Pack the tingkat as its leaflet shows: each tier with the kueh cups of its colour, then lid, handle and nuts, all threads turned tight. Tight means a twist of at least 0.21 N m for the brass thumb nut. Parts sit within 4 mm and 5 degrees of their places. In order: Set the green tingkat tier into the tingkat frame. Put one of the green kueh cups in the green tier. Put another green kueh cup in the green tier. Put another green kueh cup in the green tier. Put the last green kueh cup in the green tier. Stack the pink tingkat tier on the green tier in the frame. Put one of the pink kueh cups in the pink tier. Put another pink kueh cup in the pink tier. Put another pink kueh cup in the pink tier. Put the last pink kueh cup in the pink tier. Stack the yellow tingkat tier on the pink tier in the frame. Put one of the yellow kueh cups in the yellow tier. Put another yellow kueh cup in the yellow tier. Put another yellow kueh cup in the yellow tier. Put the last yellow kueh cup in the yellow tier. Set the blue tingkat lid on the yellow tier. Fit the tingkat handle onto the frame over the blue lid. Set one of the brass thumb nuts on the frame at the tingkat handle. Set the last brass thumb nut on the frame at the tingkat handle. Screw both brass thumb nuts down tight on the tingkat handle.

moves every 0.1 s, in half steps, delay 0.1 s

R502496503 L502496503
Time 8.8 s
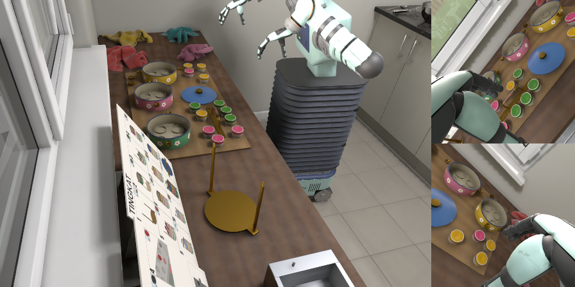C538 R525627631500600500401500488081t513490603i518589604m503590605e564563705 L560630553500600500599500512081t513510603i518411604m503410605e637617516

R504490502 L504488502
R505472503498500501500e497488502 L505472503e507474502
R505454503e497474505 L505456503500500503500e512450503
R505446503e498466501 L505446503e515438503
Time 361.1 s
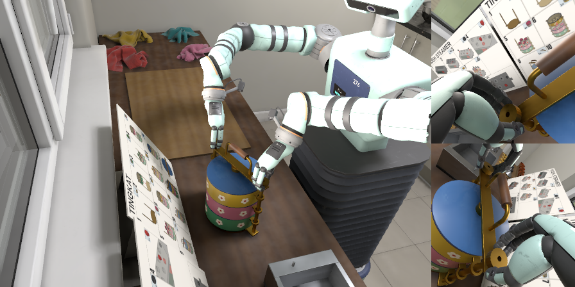C538 R507644435500600500500500400024t510520605i518555605m503557605e527603528 L536644397500600501567500574024t515481605i518443606m503445605e603573366

R501498504500474500500t500495500i500506500m500506500 L501496504500474500500t500505500i500493500m500493500e474484523
R501498504500446500500t502496500i500507499 L500498503499456498500t499504500
R501496504500424500500 L501498502499444498500t499502500i500497500
R502498503500446500500t502499500i500502500 L502496503500462500500t499500500
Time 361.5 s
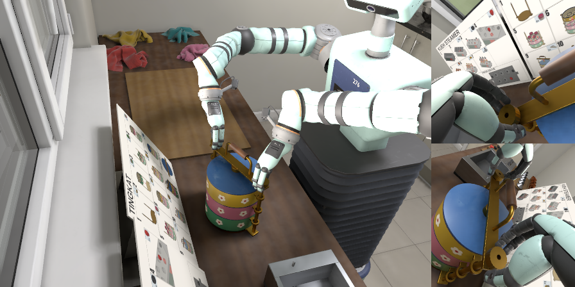C538 R507644436500600500524500403033t510516605i518561605m503562605e527606524 L536644397500600501551499586034t514485605i518437606m503439605e598570370

R504498502500480500500t502500500 Lt499499500
L504496502500498500500
hold
hold
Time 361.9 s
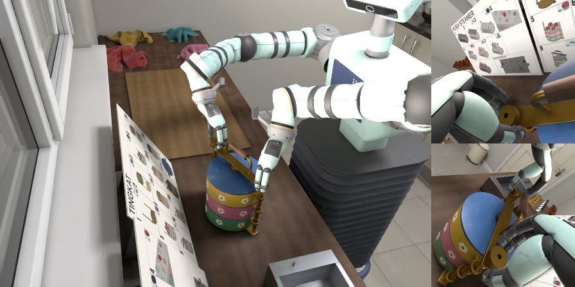C538 R507644436500600500547500412036t512515605i518563605m503563605e529608518 L536644397500600501536499593035t513485605i517437606m503437605e595568374

hold
R503498500t500505500i500495500m500495500 L503498500497500500500t500494500i500506500m500504501
R504498499500502500500
Rt500505500i500495500m500495500 L503496500498502501500i500506500m500505500
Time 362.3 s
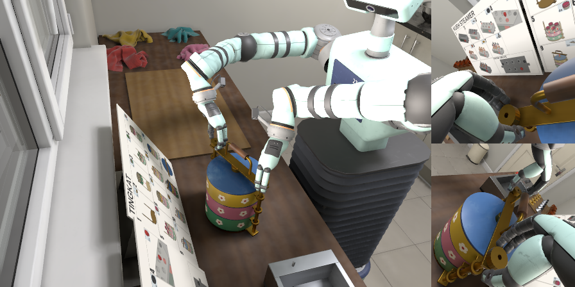C538 R507644436500600500546500411034t513516605i518562605m503563605e529608518 L536644397500600500536500593033t513483605i517438606m503438605e595568374

R504496502t500504500i500495500m500495500 Lt499500500i500507500m500506500
R504496502500502500500t500502500i500495500m500495500 L501496502500502500500i500506500m500506500
Rt500499500i500494500m500495500 Li500502500m500506500
Ri500500499m500494500 Li500501499m500506499
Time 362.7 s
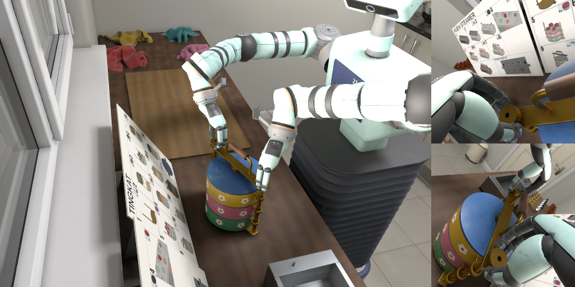C538 R507644435500600501545500411024t512520605i518556606m503556605e529608518 L536644397500600500537500593024t513481605i517445606m503445606e595568374

R502496503498504501500t501506499i500498499m500499499 L502498503500504500500t500495499i500505499m500501499
R501496504498514501500t501511498i500496499 L502498503500514500500t501490498i500508498m501501499
R501498504500526500500t501512498i500495499 L502496503500528500500t501489498i500508498m501502499
R502498503500554500500t501509498i499494499m501498499e491480540 L504496505500556500500t500490498
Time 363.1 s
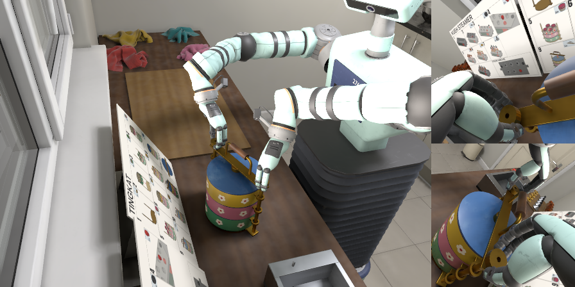C538 R507644435499600500541500409023t512520605i518555605m503555605e528608520 L536644397500600500541500591022t513481605i518446606m503447606e596569373

R503496500500582500500 L502498503500584500500m500503499
R503496500500592500500t503509498 L504498502500596500500i499509498
R504496502497586500500t504509498m500496499 L504496502500592500500t498490497i499509497m500504498
R501496502497554500500t505510498 L503496500501558502500t496489497i500511497
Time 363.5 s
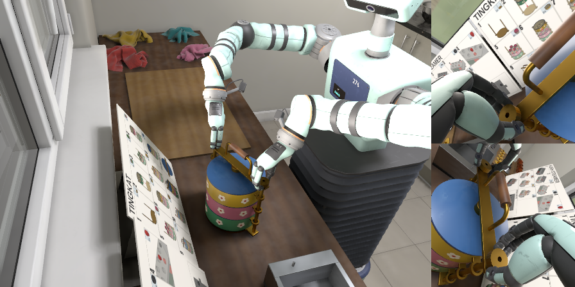C538 R507644435500600501488501401022t510521604i518554605m504555605e527600529 L536644397500600500584500555021t516480605i518446606m503446606e608577362

L503496500501522502500t494489497
Rt503511498i500495498m500495498 L501496504
Rm500494498
hold
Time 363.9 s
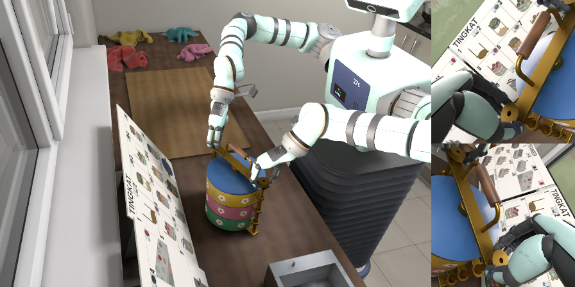C538 R507644435500600500465500406020t513522604i518553605m503556606e528594530 L536644397500600500595500531021t515480604i518445606m503448605e615580359

hold
hold
L502496506
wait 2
R499496506500518500500 L502496503500518500500
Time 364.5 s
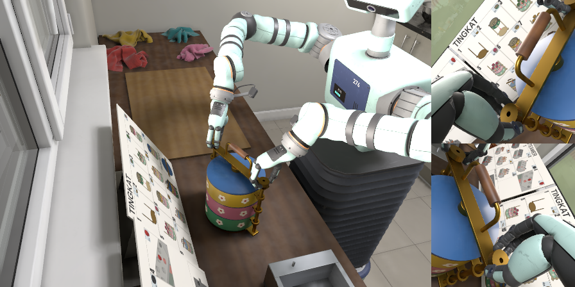C538 R507644435500600500465500406020t513522604i519553605m503556605e528594530 L536644397500600500595500532021t514480604i518445606m503448605e614580359

R500496503500534500500 L502496503500532500500
R500496503500524500500 L502496503500524500500
Lt496489498i499512496m501502500
hold
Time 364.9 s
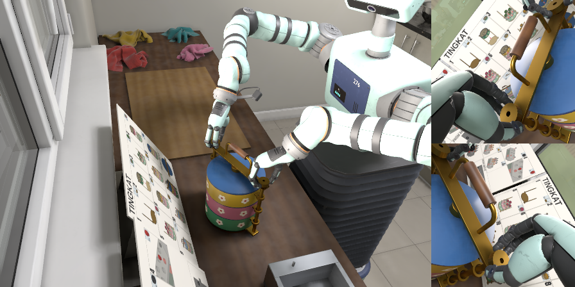C538 R508644434500600500451500413020t512522604i519552605m503556606e528591529 L536644397500600500599500516020t514479604i519445606m503448605e617581358

R499496506500502500500
hold
R498496504
Lt495486496i499513496m500503499
Lt497479493i498518493m500506497
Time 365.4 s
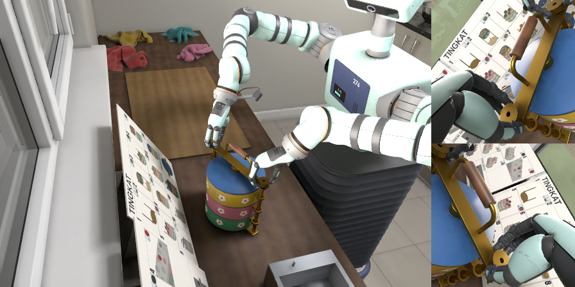C538 R507644434500600500451500413020t512522604i519552605m503556606e528591528 L536644397500600500599500516020t514479605i519446606m504447605e617581358

L502496503500502500500t497477492i498519493
L502496503500508500500
L501496502500512500500i499520492
L501496502498514501500
L501496502498512501500
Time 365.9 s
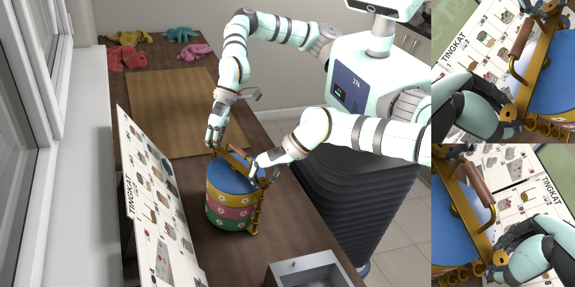C538 R507644434500600500451500413020t512522604i519552605m503556606e528591528 L536644397500600500599500512020t514479604i517445606m503448605e618581357

L501496502500508500500
hold
Lt495478492
Rt504511497m500493497
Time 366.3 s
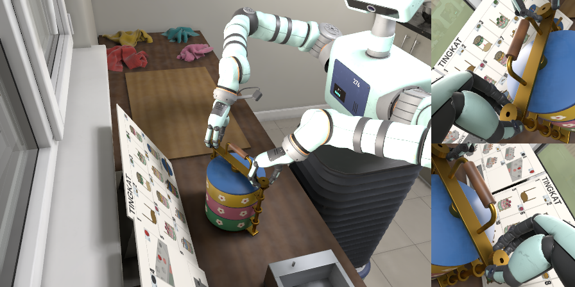C538 R508644434500600500451500413020t512522604i519552605m503556606e528591528 L536644397500600500600500506020t515479605i516445606m503448605e619582357

Lt495477492i501521492m501506498
L502496503499506498500t495476491i501522491
L502496503499512498500e501494502
L501496502498516501500t495476491i497520492m501507497
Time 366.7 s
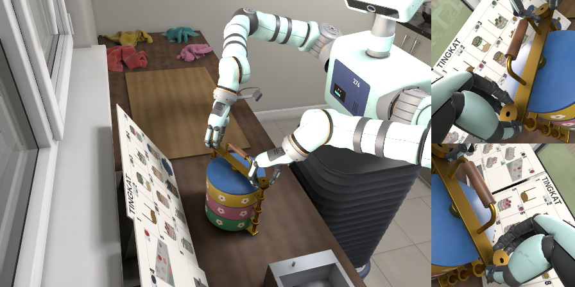C538 R507644434500600500451500413020t512522604i519552605m503556605e528591528 L536644397500600500600500504019t514478604i522447606m503447605e619582357

L501496502498514501500
L501496502500508500500
L501496502500504500500
hold
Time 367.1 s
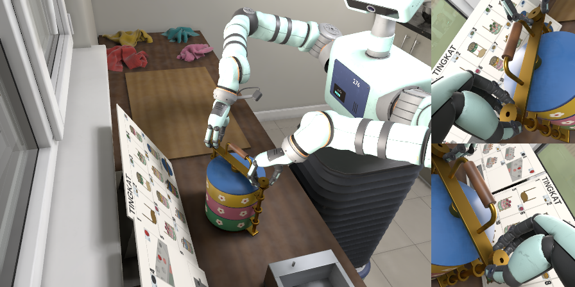C538 R507644434500600500451500413020t513522604i519552605m503556605e528591528 L536644397500600500600500496019t513479604i521447606m504447605e620581357

hold
L501496502500506500500
L501496502500510500500t497476491
L501496502500512500500
L501496502500512500500
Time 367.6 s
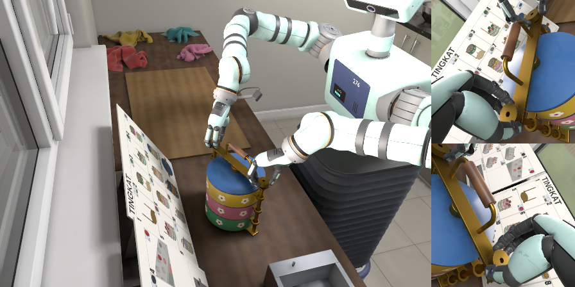C538 R507644434500600500451500413020t513522604i519552605m503556605e528591528 L536644397500600500600500493019t514479604i521447606m504447605e620582357

hold
hold
hold
Lt498487497i497511497m500504499
Lt501500500i500501500m500501500
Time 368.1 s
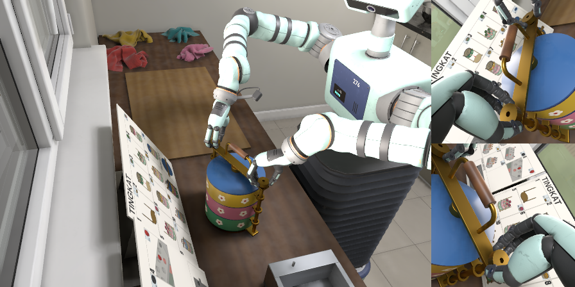C538 R507644434500600500451500413020t513522604i519552605m503556605e528591528 L536644397500600500599500488019t514479604i521446606m504447605e621582357

Lt500501500i500499500m500499500
Lt499501500i501499500m500498500
Lt498502500i500499500m500497500
Lt498502500i500498500m500497500
Lt498507500i500491499m500491500
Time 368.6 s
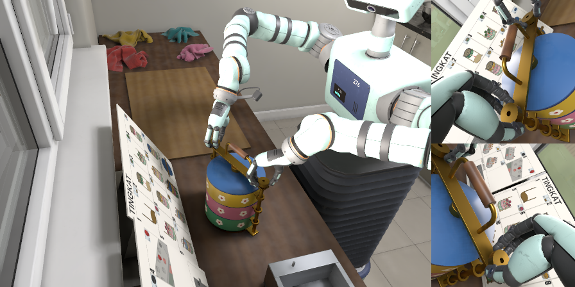C538 R507644434500600500451500413020t513522604i519552605m503556605e528591528 L536644397500600500599500488025t515482605i521444606m503445605e621582357

Lt499505500i498492499
Lt499502500i497495499m500495500
Lt499499500
Li498501500
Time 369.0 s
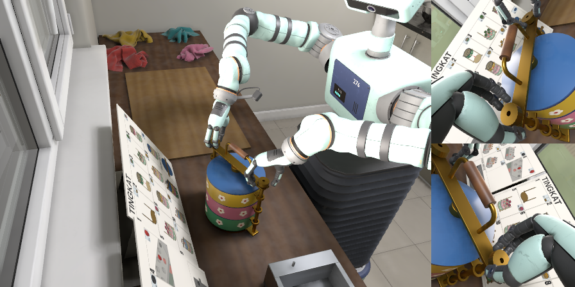C538 R507644434500600500451500413020t513522604i519552605m503556605e528591528 L536644397500600500599500488037t513486605i519436605m503437606e621582357

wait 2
Rt505516496i498492498m501491497 L502498506t500494500i500505500m500506500
R497496505t505522493i498488496m501489496 L503498508i500505500
R497496505500502500500 L504498505499502498500t500494500i500506500m500506500
Lt500495500i500506500m500506500
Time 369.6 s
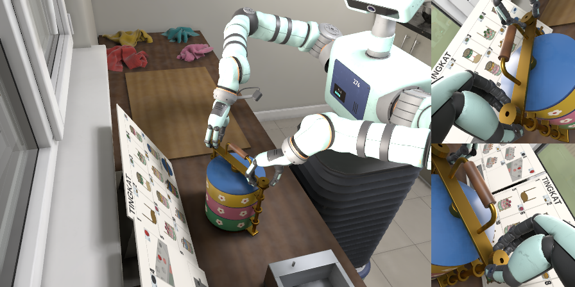C538 R507644434500600500451500413019t513522604i518552605m504556605e528591528 L536644398500600500599500488028t513481605i518440605m503441606e620582357

Lt500495500i500501500m500503500
R498496507500504500500 Lt500495499i500504499m500502499
R498496507500508500500 Lt501486496i500509497m500504498
R497496505500512500500 Lt502479492i499515495m501507496
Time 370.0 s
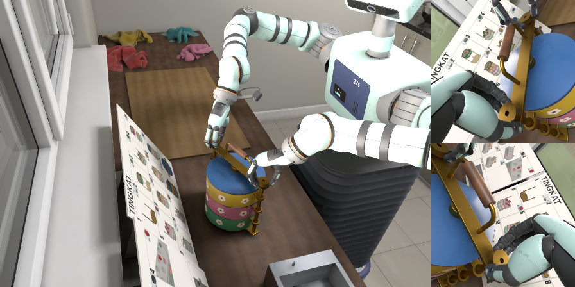C538 R507644435500600500450500414019t513523604i518552605m504556605e528591529 L536644398501600500599499487023t513479605i518442606m503444606e620582357

R497496505500512500500 Lt502478492i499516495m501508497
R497496505501512502500 Lt501477492i499517495m501509497
Lt501478492
R497496505500504500500
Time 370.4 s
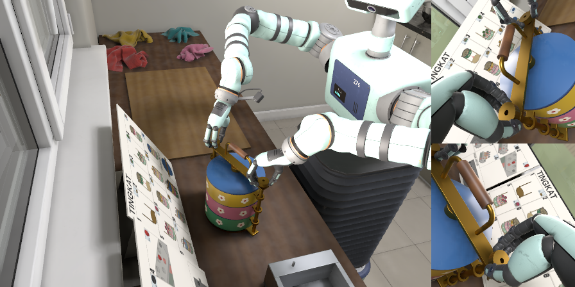C538 R507644434500600500443500418019t513523604i518552605m504556605e529589528 L537644398501600500599499487020t514477604i518443605m503444605e620582357

Rt498517493m500488495
R496496508
Rt498513496i499492497m500491497
Rt499504499i500497499m500497499
Rt500499500i500501500m500501500
Rt500499500i500501500
Rt500499500i500501500m500502500
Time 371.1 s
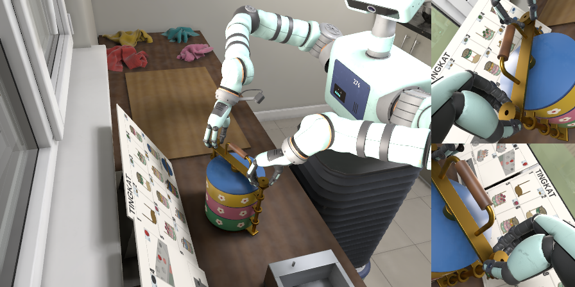C538 R507644434500600499442499419017t518525604i518552605m503557605e529589527 L536644398500600500599500487020t514477604i518443606m504445605e620582357

Rt500498500i500501500m500502500
Rt498495500i499506500m501506500
Rt495492501i499509500m500505500
Rt494491501i499510500
